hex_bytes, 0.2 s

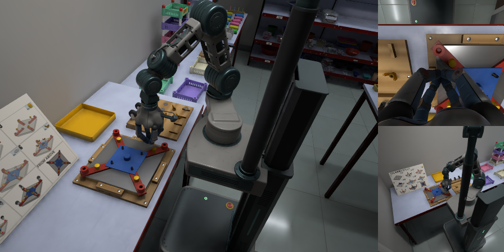R -97 691 742, 0 100 0, -88 0 -47, 2, tips 0 -10 159, 10 0 159, 0 11 159, -11 0 158. Base. Camera 754, 6 63 77, 100 -9 0

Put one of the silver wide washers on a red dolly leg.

92F9887DB800800800FFF800800800800800800800800800800800800800800800
